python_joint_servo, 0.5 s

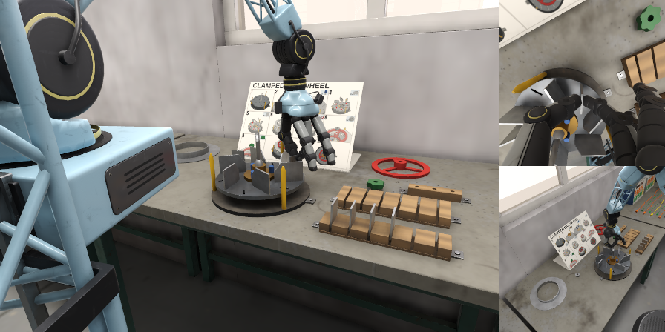R joints 2 40 -24 113 26 32 86, 615 -221 109, -2 -3 -100, -63 -78 3, 0, tips 0 -12 174, 30 98 175, 0 9 177, -30 94 177. Torso joints 609. Base. Camera -235 -378 400, 88 31 -35, 31 -95 -6
arm.servo_j([0.031, 0.703, -0.419, 1.976, 0.447, 0.566, 1.507])
arm.gripper.move(0.000)
arm.move_thumb(0.000, -0.012, 0.174)
arm.move_index(0.030, 0.098, 0.175)
arm.move_middle(0.000, 0.009, 0.177)
arm.move_ring(-0.030, 0.094, 0.177)
torso.move(0.609)
base.move(0.000, 0.000, 0.000)

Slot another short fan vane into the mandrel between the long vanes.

arm.servo_j([0.032, 0.705, -0.418, 1.976, 0.447, 0.565, 1.506])
arm.gripper.move(0.006)
arm.move_thumb(0.000, -0.017, 0.174)
arm.move_middle(0.000, 0.014, 0.177)
